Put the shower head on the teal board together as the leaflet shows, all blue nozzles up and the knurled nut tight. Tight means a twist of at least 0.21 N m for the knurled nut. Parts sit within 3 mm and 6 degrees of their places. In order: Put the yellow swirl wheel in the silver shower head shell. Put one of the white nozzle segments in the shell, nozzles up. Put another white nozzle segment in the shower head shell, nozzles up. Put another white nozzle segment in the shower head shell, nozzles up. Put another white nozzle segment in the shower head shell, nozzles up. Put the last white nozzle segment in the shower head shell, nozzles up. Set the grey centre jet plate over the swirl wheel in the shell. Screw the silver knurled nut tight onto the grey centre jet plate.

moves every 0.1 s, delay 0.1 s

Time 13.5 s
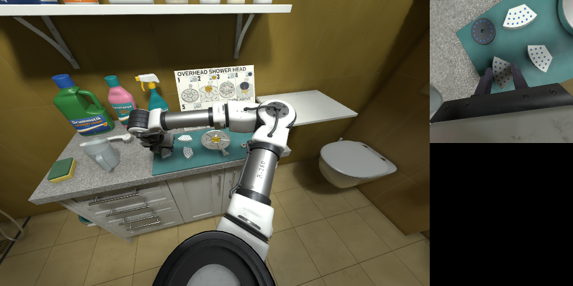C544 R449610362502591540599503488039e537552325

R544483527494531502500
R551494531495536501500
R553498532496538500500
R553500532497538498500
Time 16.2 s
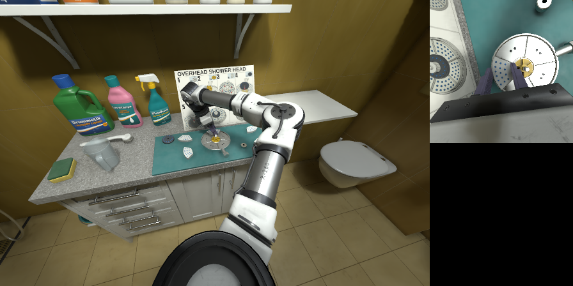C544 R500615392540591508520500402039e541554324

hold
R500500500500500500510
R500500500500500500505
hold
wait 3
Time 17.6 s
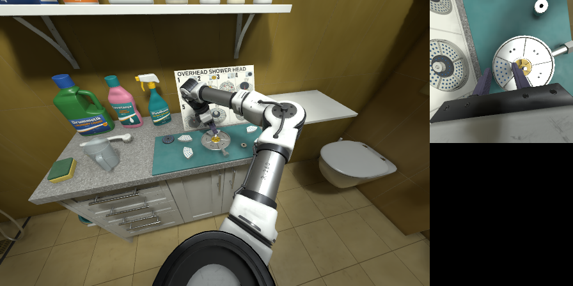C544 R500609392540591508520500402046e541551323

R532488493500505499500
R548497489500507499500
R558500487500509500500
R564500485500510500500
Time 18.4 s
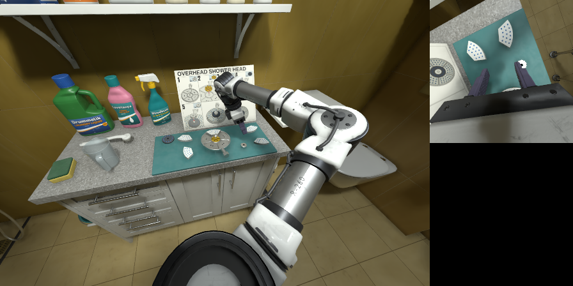C544 R540605382543591500500500400056e564548303

R549518489500507498500
R533512492500505499500
R518505496e508506493
R507501499
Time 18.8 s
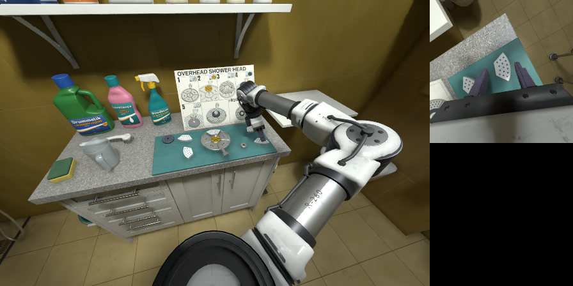C544 R558611378543590496491500400056e569551297

R502501500
R500501500500500499500
hold
hold
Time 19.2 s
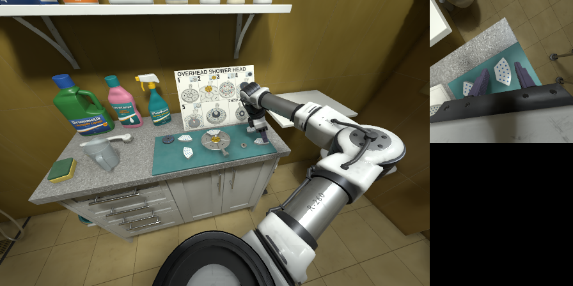C544 R559612378544590496491500400056e569552297

hold
R500501500
R500503500
R500507501
R500512501
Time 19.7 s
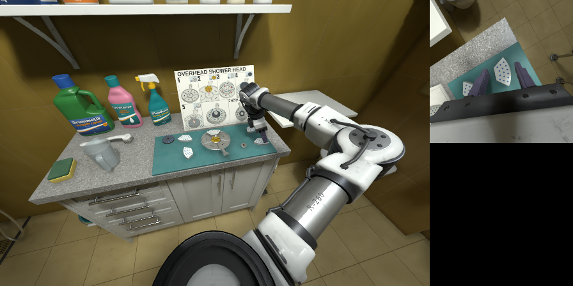C544 R559613378544590496491500400056e570552297

R500514501
R501514500500500500479
R501510500
R500506500
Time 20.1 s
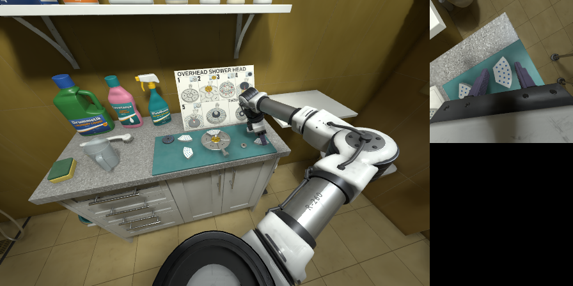C544 R559618378544590496491500400056e570555298

R500502501
hold
hold
hold
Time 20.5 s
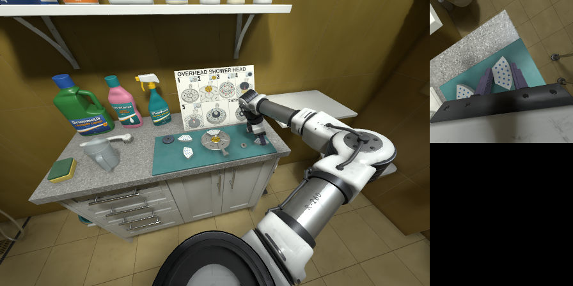C544 R559619378544590496491500400039e570555298

R500500500500500500495
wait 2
R500495500
R498489500
R492479499500496500500
R483473498500490501500
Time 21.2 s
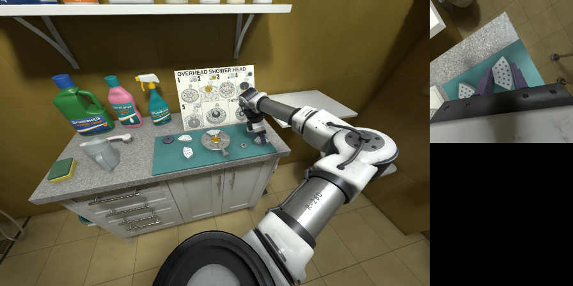C544 R558615378544590497492500400039e569553298

R468476497499482503500
R455485496499475503500
R445495496499470503500
R442499495500468502500
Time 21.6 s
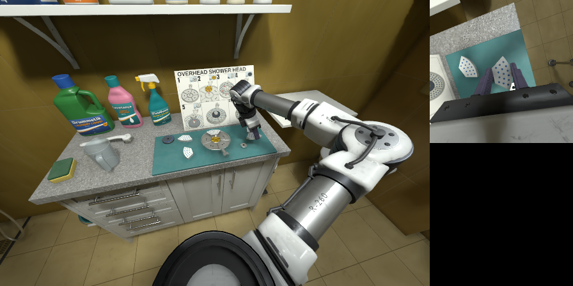C544 R542608377540591510524500403039e569549296

R440501495500467501500
R441501495501467499500
R448505496501471498500
R458507496501476498500
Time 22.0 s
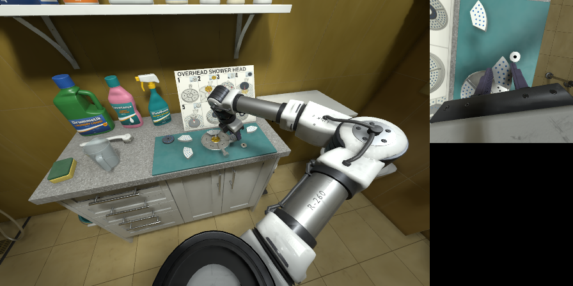C544 R519608376533590527563500422039e567548299

R472507497501485499500
R485503499501492499500
R495501500
R499500500500499500500
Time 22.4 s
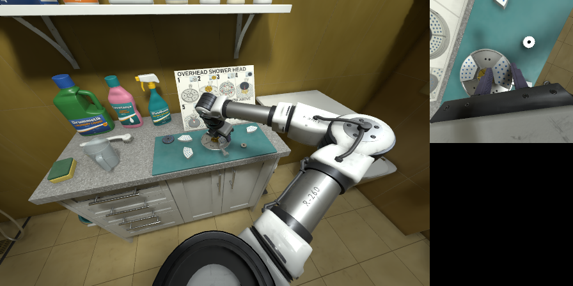C544 R511610375531589533574499432039e565548301

R500500500
hold
hold
R500501500
R500502499501500501500
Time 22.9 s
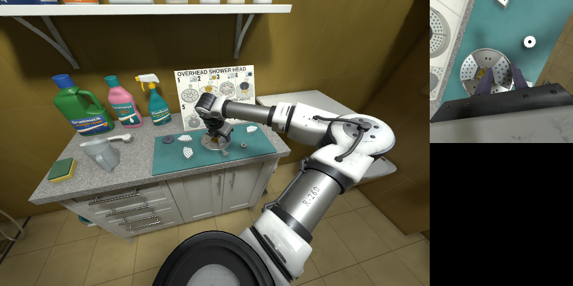C544 R511610375530590533574500433039e565548301

R500505499
R500507500
R500509500
R500510500
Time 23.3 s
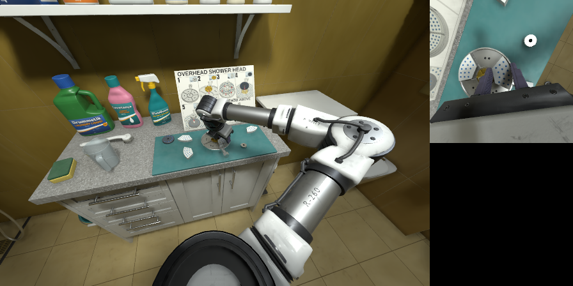C544 R511613375529590533574501433039e566550301

R500507500
R500504500
hold
hold
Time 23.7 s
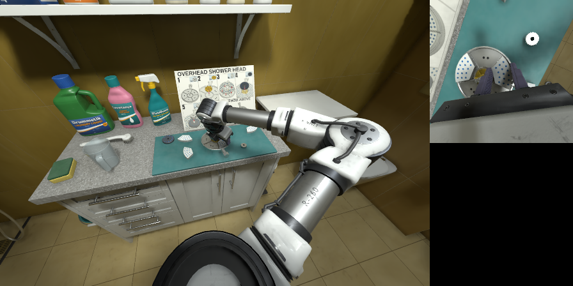C544 R511615375529589533574501433039e566551301

hold
R500500500500500500510
R500500500500500500505
hold
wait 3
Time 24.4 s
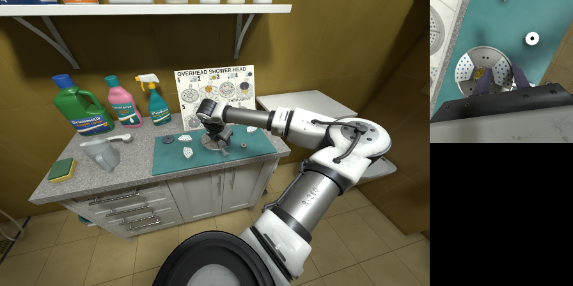C544 R511615375529589533574501433044e566551301

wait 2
R500495500
R502489501500500500512
R507486506500501500500
R515487511500503500500
R527492520500505500500
